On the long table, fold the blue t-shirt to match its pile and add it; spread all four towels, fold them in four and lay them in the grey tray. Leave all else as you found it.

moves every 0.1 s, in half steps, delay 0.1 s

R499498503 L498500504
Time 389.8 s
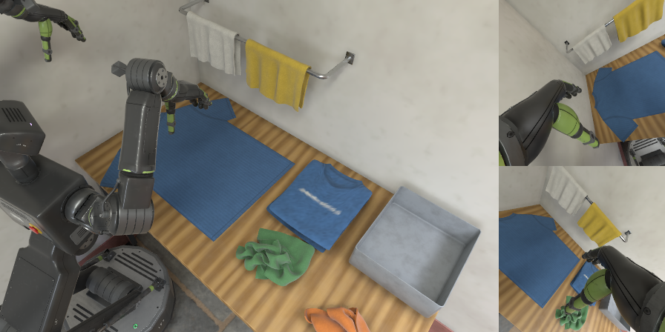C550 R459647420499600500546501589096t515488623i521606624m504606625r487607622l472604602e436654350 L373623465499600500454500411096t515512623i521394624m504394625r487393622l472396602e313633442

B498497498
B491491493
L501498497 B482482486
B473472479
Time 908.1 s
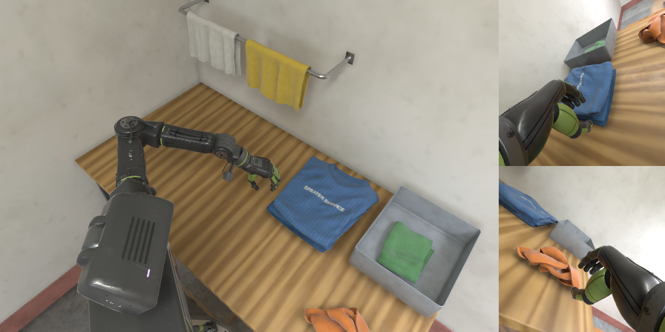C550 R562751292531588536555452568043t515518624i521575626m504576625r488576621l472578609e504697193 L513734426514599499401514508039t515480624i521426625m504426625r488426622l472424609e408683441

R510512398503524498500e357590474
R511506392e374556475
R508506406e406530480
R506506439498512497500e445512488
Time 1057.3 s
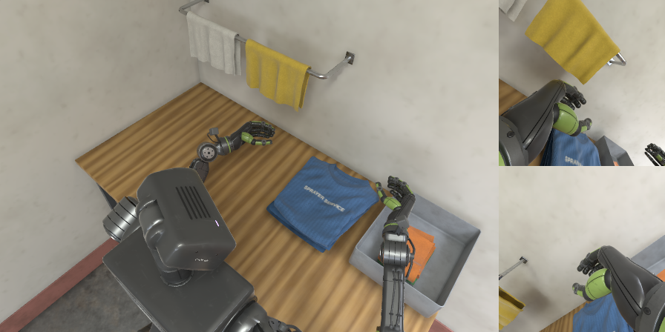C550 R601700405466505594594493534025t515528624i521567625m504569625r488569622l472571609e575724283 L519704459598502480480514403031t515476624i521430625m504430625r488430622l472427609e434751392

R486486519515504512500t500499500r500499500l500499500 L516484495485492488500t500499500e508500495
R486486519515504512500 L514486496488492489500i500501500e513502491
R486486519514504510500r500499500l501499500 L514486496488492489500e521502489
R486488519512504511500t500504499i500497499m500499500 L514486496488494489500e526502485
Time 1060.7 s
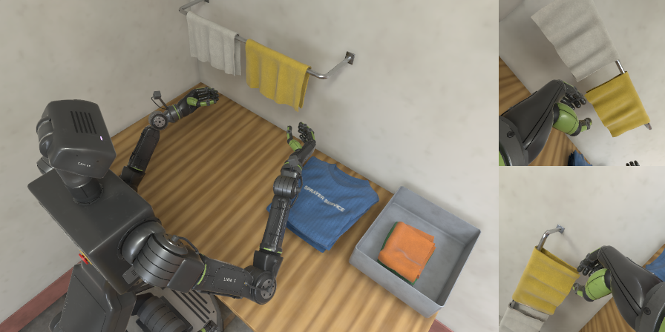C550 R538695459471486595596500529024t515527624i521566625m504566625r488567622l473569609e505735342 L464699506598486489489500401030t515476624i521431625m504430625r488430622l472427609e381751435

hold
hold
hold
hold
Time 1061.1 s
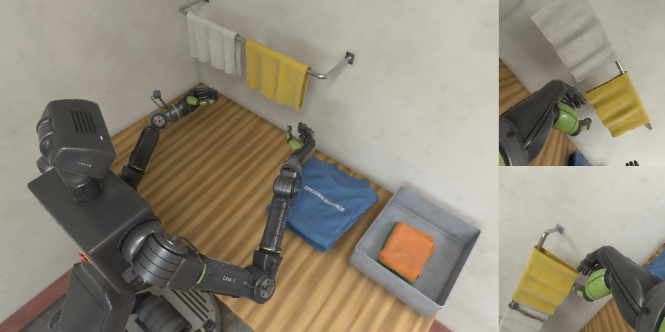C550 R539696458471486595596501529024t515527624i521566625m504566625r488567622l473569609e505735342 L466699505599487489489501401030t515476624i521431625m504430625r488430622l472427609e381751435

hold
hold
hold
R510498512
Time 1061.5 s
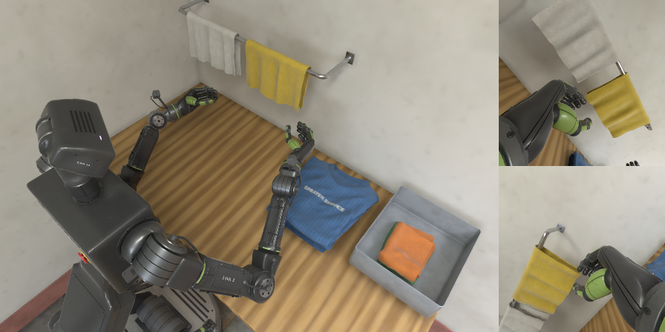C550 R538696459471486595596500529024t515527624i521566625m504566625r488567622l473569609e505735342 L465699506599487489489500401030t515476624i521431625m504430625r488430622l472427609e381751435

R521496529
R522496538
R521496539
R519496536
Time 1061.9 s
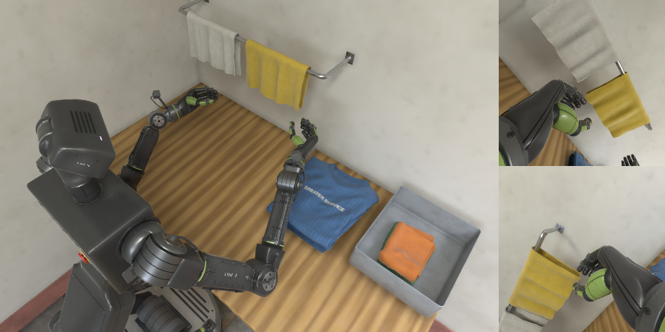C550 R544696466471486595596500529024t515527624i521566625m504566625r488567622l473569609e508731349 L465699506599487489489500401030t515476624i521431625m504430625r488430622l472427609e381751435

R517496537
R514496536
R511496538
R507498541
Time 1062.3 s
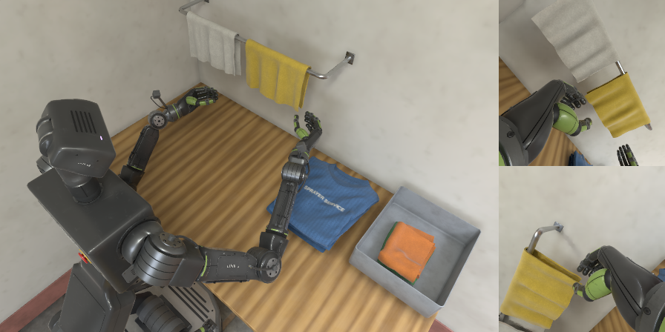C550 R547696473471486595596500529024t515527624i521566625m504566625r488567622l473569609e510726356 L465699506599487489489500401030t515476624i521431625m504430625r488430622l472427609e381751435

R503498541
R501498523
R497496507
hold
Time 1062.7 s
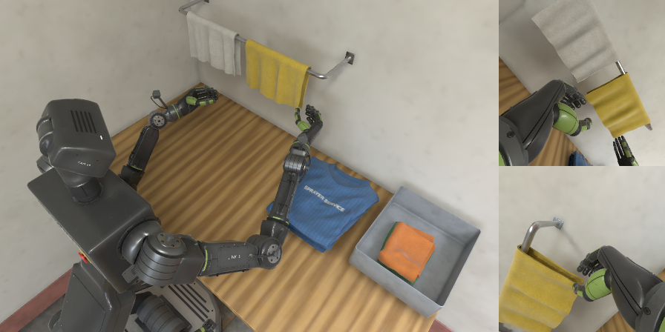C550 R548696480471486595596500529024t515527624i521566625m504566625r488567622l473569609e510723361 L465699506599487489489500401030t515476624i521431625m504430625r488430622l472427609e381751435

R498496497
hold
R495498503
R492498505
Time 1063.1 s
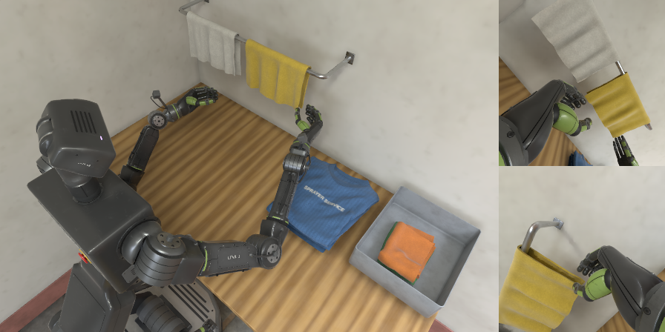C550 R548696480471486595596500529024t515527624i521566625m504566625r488567622l473569609e509724362 L465699506599487489489500401030t515476624i521431625m504430625r488430622l472427609e381751435

R488498508
R486498507
R485498510
R485496510
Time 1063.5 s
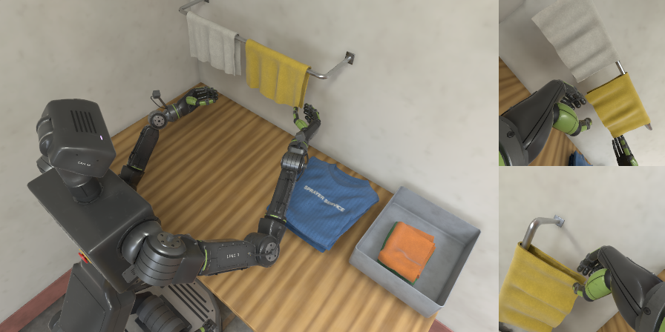C550 R546696483471486595596500529024t515527624i521566625m504566625r488567622l473569609e507725364 L465699506599487489489500401030t515476624i521431625m504430625r488430622l472427609e381751435

R483498511
R482498512
R482498512502502499500
R483498511
